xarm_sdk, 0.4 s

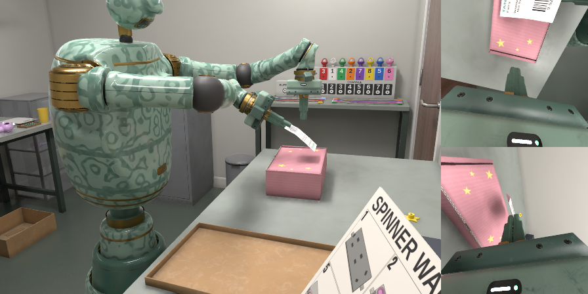R 512 156 184, 88 -1 -47, 47 0 88, 0. L 548 289 187, 1 -9 -100, -100 0 -1, 0. Base. Camera 680 -977 451, -31 91 -28, 95 31 -4
right.set_servo_cartesian([511.8, 156.0, 183.8, 118.3, 0.0, 89.5])
right.set_gripper_position(0)
left.set_servo_cartesian([548.4, 288.8, 187.0, -179.6, -4.9, -90.2])
left.set_gripper_position(0)
base.move(0.0, 0.0, 0.0)

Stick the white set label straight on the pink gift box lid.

right.set_servo_cartesian([514.2, 156.3, 141.9, 116.3, 0.1, 88.9])
left.set_servo_cartesian([576.9, 226.4, 160.8, -177.8, -4.8, -90.8])
left.set_gripper_position(4)
base.move(-0.1, -0.1, 0.0)
